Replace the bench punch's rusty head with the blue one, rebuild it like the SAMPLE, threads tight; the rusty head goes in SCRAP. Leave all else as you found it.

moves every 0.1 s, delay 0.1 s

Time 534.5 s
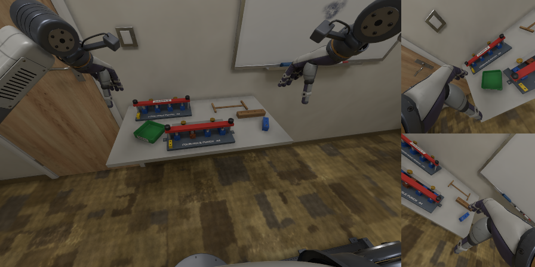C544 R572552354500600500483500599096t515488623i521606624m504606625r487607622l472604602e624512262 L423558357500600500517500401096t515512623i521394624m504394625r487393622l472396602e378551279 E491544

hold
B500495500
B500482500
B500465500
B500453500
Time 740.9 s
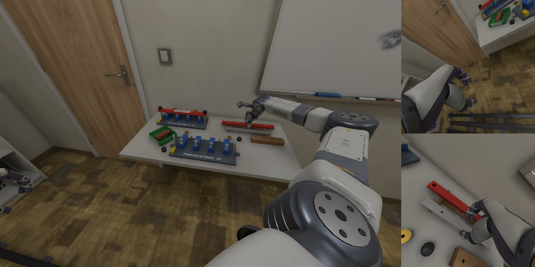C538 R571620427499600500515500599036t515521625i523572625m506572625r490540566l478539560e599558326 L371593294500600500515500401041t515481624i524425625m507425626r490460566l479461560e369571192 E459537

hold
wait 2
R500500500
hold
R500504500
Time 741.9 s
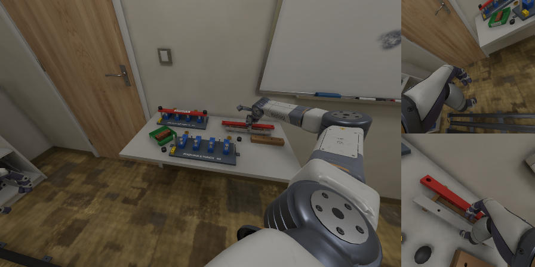C538 R573626428500600500518500598036t515521625i523572625m506572625r490540566l478539560e597558328 L371593294500600500515500401041t515481624i524425625m507425626r490460566l479461560e369571192 E459537

R500510500
R500504500
hold
R500500500
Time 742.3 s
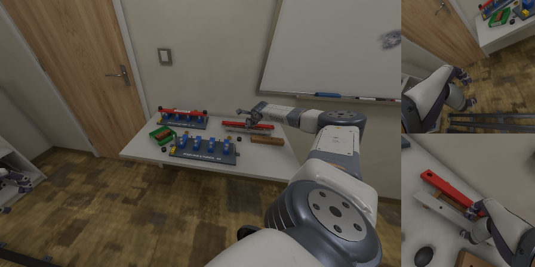C538 R573630428500600500518500598036t515521625i523572625m506572625r490540566l478539560e596558329 L371593294500600500515500401041t515481624i524425625m507425626r490460566l479461560e369571192 E459537

Rt500513500i500489500m500489500
hold
Rt500503499i500494500m500495500
Rt501505498i500500499m500500499r500500499l501500499
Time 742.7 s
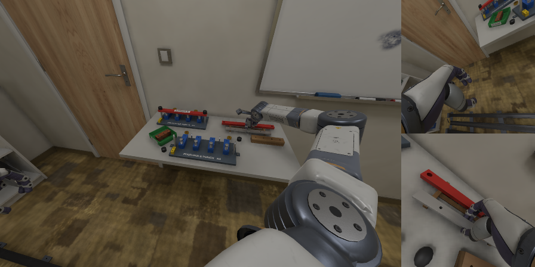C538 R573630428500600500518500598022t515528625i524565626m506565626r490540566l478539560e596558329 L371593294500600500515500401041t515481624i524425625m507425626r490460566l479461560e369571192 E459537

Rt501513496i499497498m500497497r500500497l501500497
Rt502518495i499495498m500494497
R500497500t501516495i499493498r500500497l501500497
R500492500t501516495i499491498m499492497r500500497l501501497
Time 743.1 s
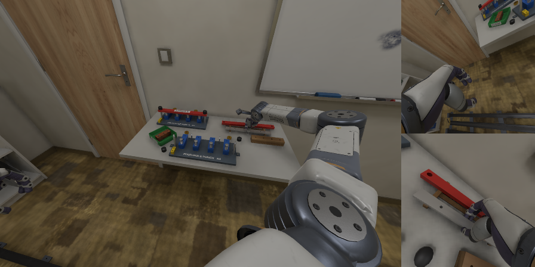C538 R573631428500600500518500598021t515530624i524566625m507566625r490540564l479539557e596558329 L371593294500600500515500401041t515481624i524425625m507425626r490460566l479461560e369571192 E459537

R500487500r500500497
R500485500t501515496r500500497l500500498
R500488500r500500497l500500498
hold
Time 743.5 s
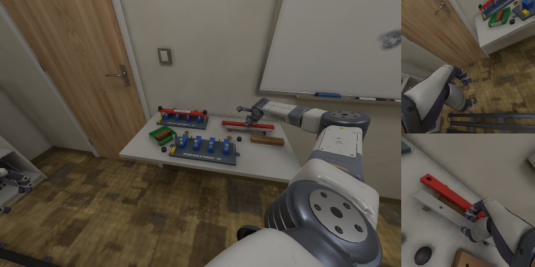C538 R573626428500600500518500598021t515530624i524566625m506566625r490540560l479540554e597558328 L371593294500600500515500401041t515481624i524425625m507425626r490460566l479461560e369571192 E459537

R500498500
Ri499492498r500501498l500501498
hold
R499494499
R497485498t501516495r500501499l500501499
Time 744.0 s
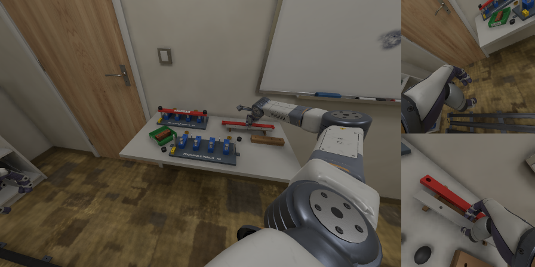C538 R573624427500600500518500598021t515530624i523566625m506566625r490541557l479541551e597558327 L371593294500600500515500401041t515481624i524425625m507425626r490460566l479461560e369571192 E459537

R490474496
R479465492
R466467486r499502499
R453478481
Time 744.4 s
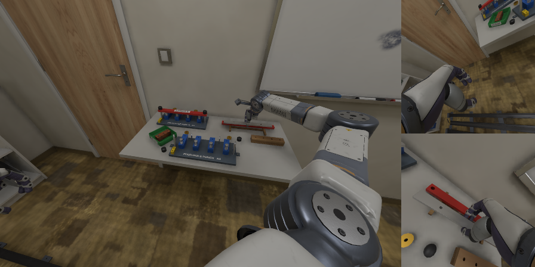C538 R567614425500600500518500598021t515530624i523566625m506566625r490542556l478541551e599558326 L371593294500600500515500401041t515481624i524425625m507425626r490460566l479461560e369571192 E459537

R443490477
R437497475
R436500474
R437500474
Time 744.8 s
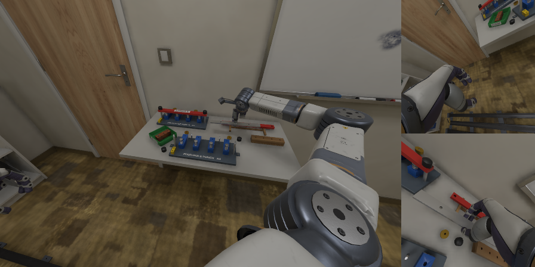C538 R544610415501600500518499598021t515530624i523566625m506566625r490543556l478542551e596557328 L371593294500600500515500401041t515481624i524425625m507425626r490460566l479461560e369571192 E459537

R436499473500499501500e477492520 Le500501500
R436500473
R441501476
R448508479
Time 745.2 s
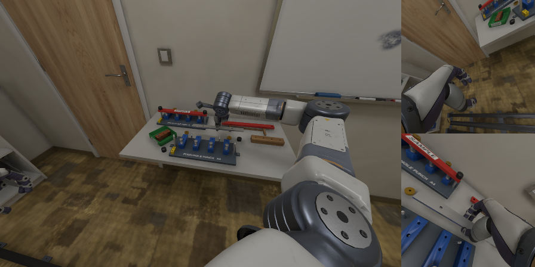C538 R517610404500600501518499598021t515530624i523566625m506566625r490543556l478542551e587554336 L371593294500600500515500401041t515481624i524425625m507425626r490460566l479461560e369571192 E459537

R463511485
R479512491499499500500
R492509496
hold
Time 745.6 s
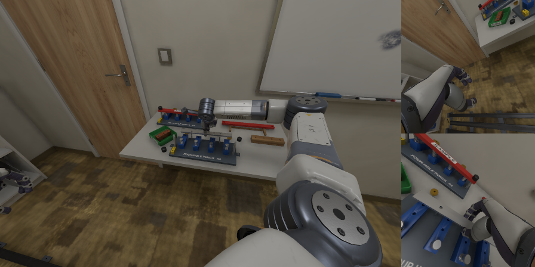C538 R504615399500600500517500599021t515530624i523566625m506566625r490543556l478542551e577554342 L371593294500600500515500401041t515481624i524425625m507425626r490460566l479461560e369571192 E459537

hold
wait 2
R500500500
R500502500500501501500
R500505500
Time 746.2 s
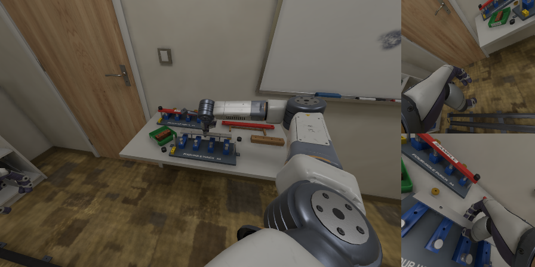C538 R504615399500600500517500599021t515530624i523566625m506566625r490543556l478542551e577554343 L371593294500600500515500401041t515481624i524425625m507425626r490460566l479461560e369571192 E459537

R500507500
R500506500
R500504500
hold
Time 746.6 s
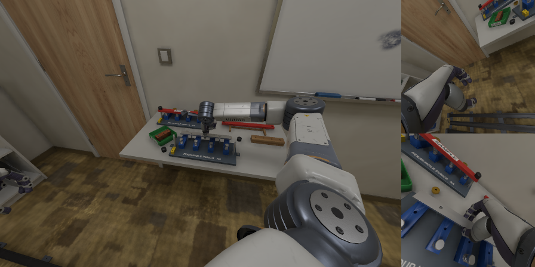C538 R504618399499600500518500598021t515530624i523566625m506566625r490543556l478542551e577555343 L371593294500600500515500401041t515481624i524425625m507425626r490460566l479461560e369571192 E459537

hold
hold
R500501500
R500503500
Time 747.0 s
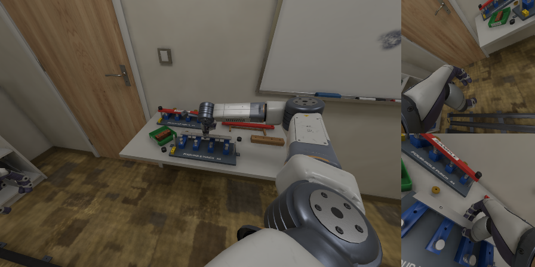C538 R504618399499600500518500598021t515530624i523566625m506566625r490543556l478542551e577555343 L371593294500600500515500401041t515481624i524425625m507425626r490460566l479461560e369571192 E459537

R500506500
R500508500
R500507500
R500505500
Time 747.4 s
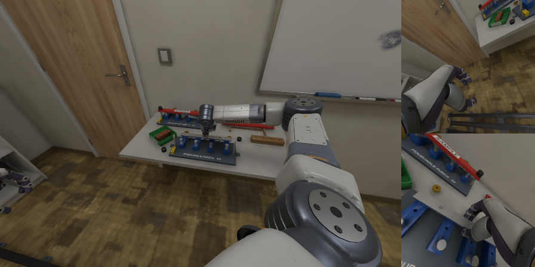C538 R504621399499600500518500598021t515530624i523566625m506566625r490543556l478542551e576555343 L371593294500600500515500401041t515481624i524425625m507425626r490460566l479461560e369571192 E459537

R500502500
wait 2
Rt501508498i499496499m500496499
Rt499500500i500499500m500499500
Rt500498500i500502500m500502500
Rt500496500i500504500m500504500
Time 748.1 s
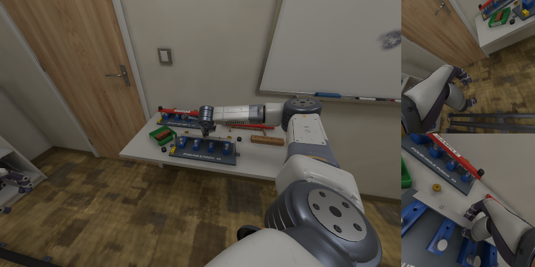C538 R504622399499600500518500598022t515529624i523566625m506566625r490543556l478542551e576556343 L371593294500600500515500401041t515481624i524425625m507425626r490460566l479461560e369571192 E459537

Rt500494500i500506500m500507500r500499502l500499501
Rt500494500i500504500m500504500r501497503l501498505
Rt500497500r500499505l500499504
Rr500499504l501498504
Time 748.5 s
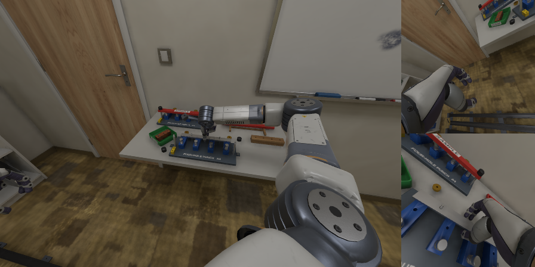C538 R504622399499600500518500598034t515523624i523572626m506572625r490541558l478540552e576556343 L371593294500600500515500401041t515481624i524425625m507425626r490460566l479461560e369571192 E459537

R500498500l501499504
R500495500r500500502l501500504
R500489500r500500502
R500482500r500500502l500500502e503493498
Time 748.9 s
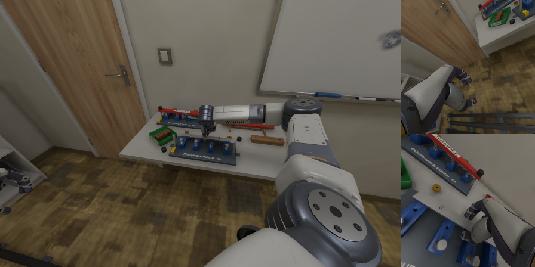C538 R504621399499600500518500598035t514522624i523572625m506572625r490541562l479539558e576556343 L371593294500600500515500401041t515481624i524425625m507425626r490460566l479461560e369571192 E459537

R506481503t501495500i500505500m500505500r500500502
R516486509r500500502
R534495521r500500502
R554502534t500498500
